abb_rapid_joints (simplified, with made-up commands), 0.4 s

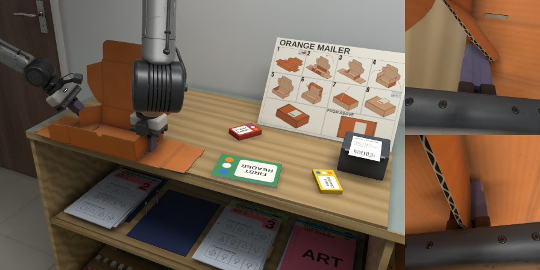R joints -28 13 -33 102 -7 -71 36, 139 -120 825, 4 0 -100, 1 -100 0, 3. L joints -9 47 -62 104 3 -21 -23, 184 169 856, 32 -52 -79, -93 -2 -37, 0. Torso joints 606. Base. Camera -733 -674 1404, 81 36 -47, 41 -91 2
T_ROB_R: MoveAbsJ [-27.9,12.7,-32.6,102.4,-6.7,-70.6,35.8], v10, fine, tool0;
T_ROB_R: g_MoveTo 2.7;
T_ROB_L: MoveAbsJ [-9.5,47.1,-62.3,104.3,3.1,-20.6,-22.9], v10, fine, tool0;
T_ROB_L: g_MoveTo 0.0;
Set_torso [606.4];
Set_base [0.0,0.0,0.0];

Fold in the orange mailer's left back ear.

T_ROB_R: MoveAbsJ [-28.1,12.7,-32.7,102.4,-7.2,-69.8,36.1], v10, fine, tool0;
T_ROB_R: g_MoveTo 0.0;
T_ROB_L: MoveAbsJ [-21.7,33.2,-52.1,104.0,-18.2,-34.6,-22.4], v150, fine, tool0;
T_ROB_L: g_MoveTo 0.4;
Set_base [0.0,-0.1,0.0];
